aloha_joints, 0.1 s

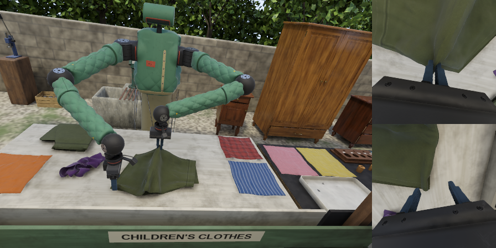R joints 80 28 -97 74 84 -76 -47, 922 -129 880, -1 0 -100, 100 7 -1, 70. L joints 88 33 -106 107 82 -74 76, 710 58 924, 0 0 -100, 1 -100 0, 7. Torso joints 763. Base. Camera 1568 55 1565, -86 13 -48, 8 99 12
[1.528, 0.584, -1.852, 1.873, 1.434, -1.291, 1.323, 0.06, 1.390, 0.485, -1.690, 1.293, 1.467, -1.327, -0.813, 0.63, 0.763, 0.000, 0.000, 0.000]

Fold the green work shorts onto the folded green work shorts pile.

[1.527, 0.584, -1.852, 1.873, 1.433, -1.290, 1.324, 0.07, 1.407, 0.469, -1.691, 1.296, 1.478, -1.341, -0.943, 0.67, 0.764, 0.000, 0.000, 0.000]
